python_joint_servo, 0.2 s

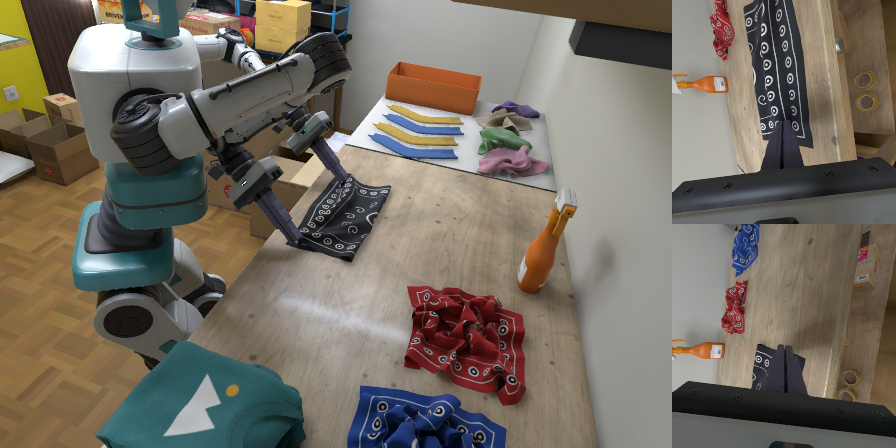R joints 112 -5 -126 139 -93 100 92, 298 -209 893, 47 -63 -61, -50 39 -78, 2. L joints 82 49 -100 120 45 -32 -40, 491 23 892, 48 -63 -61, -49 39 -78, 1. Torso joints 326. Base. Camera 95 -926 1466, 31 75 -58, 94 -33 9
right.servo_j([1.949, -0.081, -2.204, 2.425, -1.617, 1.745, 1.606])
right.gripper.move(0.002)
left.servo_j([1.429, 0.848, -1.753, 2.102, 0.788, -0.567, -0.706])
left.gripper.move(0.001)
torso.move(0.326)
base.move(0.000, 0.000, 0.000)

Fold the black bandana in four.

right.servo_j([1.991, 0.015, -2.172, 2.452, -1.620, 1.709, 1.513])
right.gripper.move(0.000)
left.servo_j([1.509, 0.809, -1.780, 2.076, 0.932, -0.606, -0.755])
